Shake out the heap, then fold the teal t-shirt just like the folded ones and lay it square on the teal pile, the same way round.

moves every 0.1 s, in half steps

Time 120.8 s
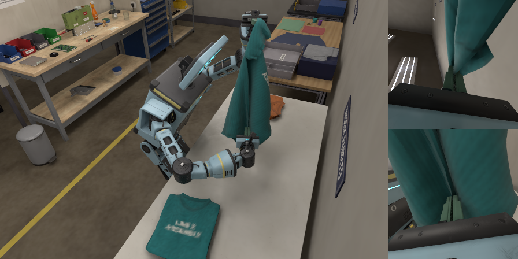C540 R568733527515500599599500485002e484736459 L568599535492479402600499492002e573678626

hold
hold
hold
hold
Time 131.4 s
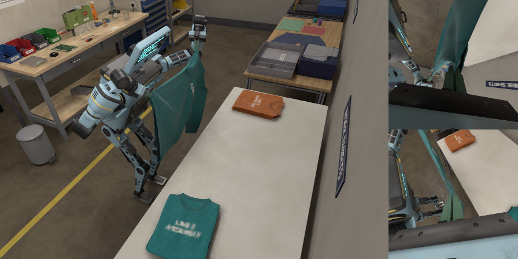C540 R443687543544574551575500434002e365700500 L501683662485566426598500480002e497715735

L500510500503500500500
hold
hold
hold
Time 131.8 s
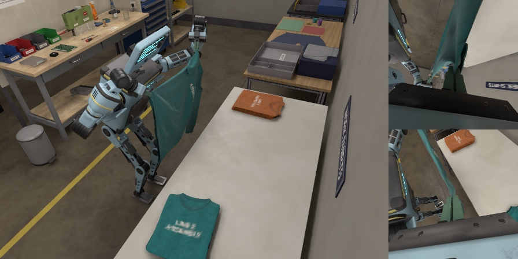C540 R443686543544574551575500434002e365700500 L501684662485567427598501480002e496715736

hold
hold
hold
hold
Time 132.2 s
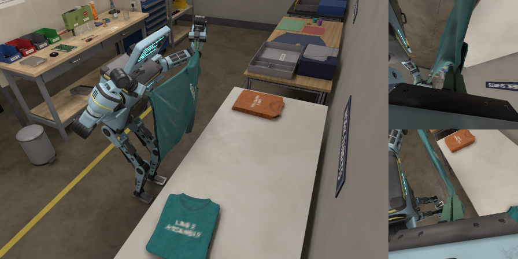C540 R443686543544574551575500434002e365700500 L501684662485567427598501480002e496715736

hold
hold
hold
hold
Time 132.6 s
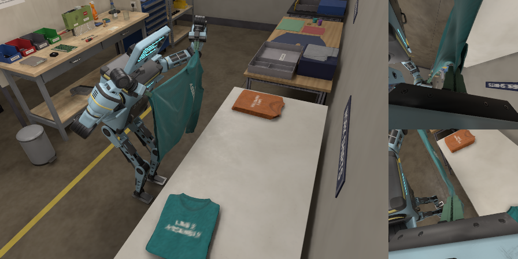C540 R443686543544574551575500434002e365700500 L501684662485567427598501480002e496715736

hold
hold
hold
hold
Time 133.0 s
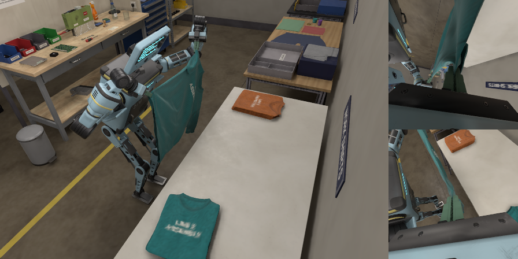C540 R443686543544574551575500434002e365700500 L501684662485567427598501480002e496715736

hold
hold
hold
hold
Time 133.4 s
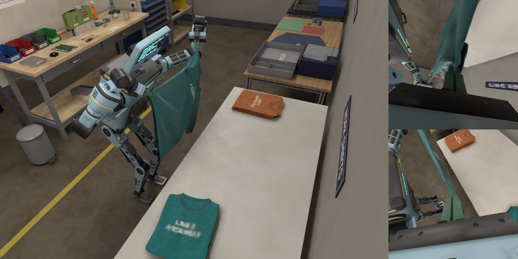C540 R443686543544574551575500434002e365700500 L501684662485567427598501480002e496715736

hold
hold
hold
hold
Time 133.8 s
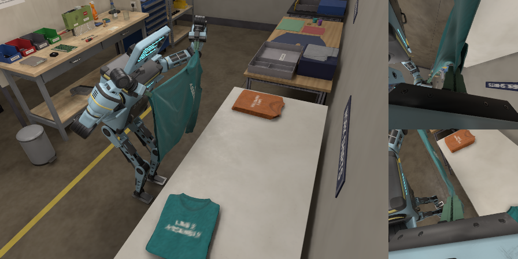C540 R443686543544574551575500434002e365700500 L501684662485567427598501480002e496715736

hold
hold
hold
hold
hold
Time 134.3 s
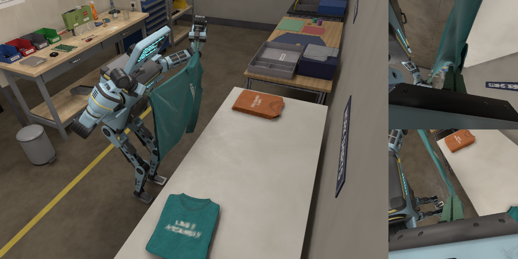C540 R443686543544574551575500434002e365700500 L501684662485567427598501480002e496715736

hold
hold
hold
hold
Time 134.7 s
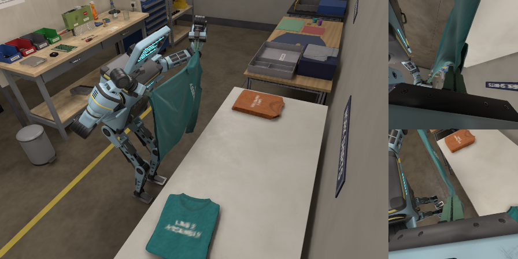C540 R443686543544574551575500434002e365700500 L501684662485567427598501480002e496715736

hold
R501508498 L503508500
R505520496497502500500 L507520497501500498500
R512538494e490508498 L511538495
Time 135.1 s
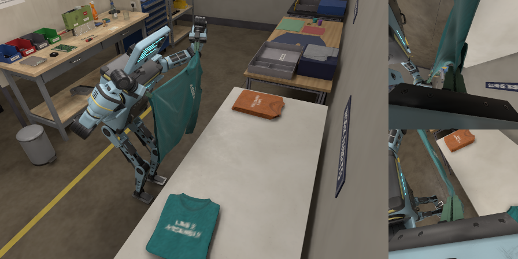C540 R443688543544574550575500434002e365701500 L502685662485567427598501481002e496717737

R517554493498502503500 L515556493503500500500
R520568489498502503500 L521570490503498500500
R522578486498502503500 L525578488503496500500
R525578486496502502500 L525580488504498498500
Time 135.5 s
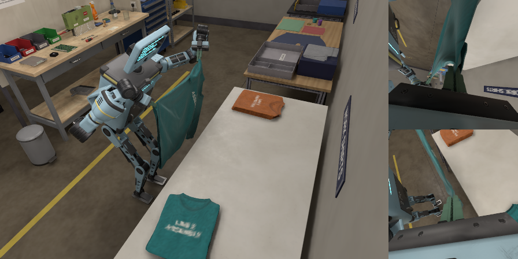C540 R447703541543576548574500433002e362705499 L506701659486568428598500482002e493724742

R524580487496504502500 L525582488504498498500
R524580487496504502500 L525582488503498500500
R524580487495502504500 L524580490503498500500
R525580486495502504500e497516498 L524580490504498498500
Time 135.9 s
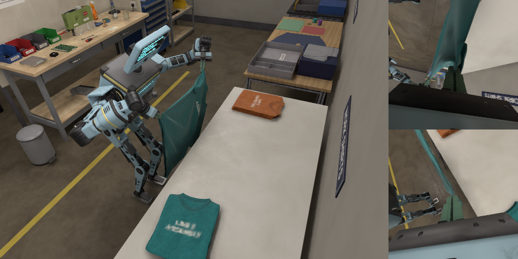C540 R452719538543578545573500432002e361711498 L511717657487570429598500483002e489731746

R522578486498504503500e494514498 L524580487504496498500
R519570487498504503500e498512499 L522574489
R517560490 L517562493503498500500
R513542495497502500500 L513542495
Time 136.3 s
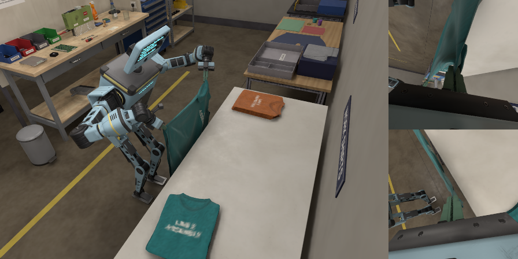C540 R457737535541581543572500430002e361714498 L516736655489572431599500485002e486736748

R508524496 L509524497
R502510497 L504512498
hold
R500500500
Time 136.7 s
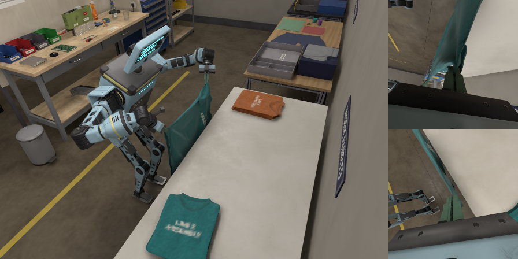C540 R458740535541581542571500430002e361715498 L517739654490572431599500485002e486737748

R500500500
hold
hold
hold
